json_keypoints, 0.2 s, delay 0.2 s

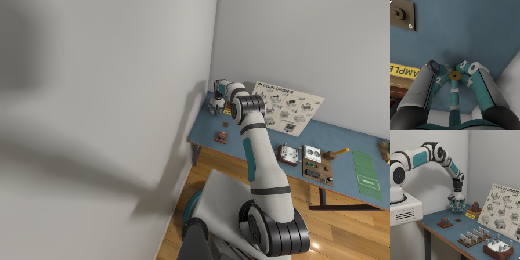R 663 362 875, 0 0 -100, 56 83 0, 18, tips 0 -17 146, 17 -5 147, 10 14 146, -10 13 147, -17 -5 146. Base. Camera 3 218 1738, 44 21 -87, 43 -90 0
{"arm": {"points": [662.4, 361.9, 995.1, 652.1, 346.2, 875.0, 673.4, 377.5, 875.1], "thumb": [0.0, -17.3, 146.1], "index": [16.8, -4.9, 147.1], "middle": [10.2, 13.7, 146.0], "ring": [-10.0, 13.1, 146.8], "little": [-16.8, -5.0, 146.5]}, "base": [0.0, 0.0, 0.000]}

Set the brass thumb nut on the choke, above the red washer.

{"arm": {"points": [660.9, 361.0, 1025.7, 654.5, 350.8, 905.7, 665.8, 370.7, 905.6], "thumb": [0.0, -4.9, 139.6], "index": [-2.8, 0.4, 136.1], "middle": [-0.5, 0.3, 136.5], "ring": [1.7, -2.3, 136.1], "little": [1.6, 0.4, 135.8]}, "base": [-0.1, 0.0, 0.000]}
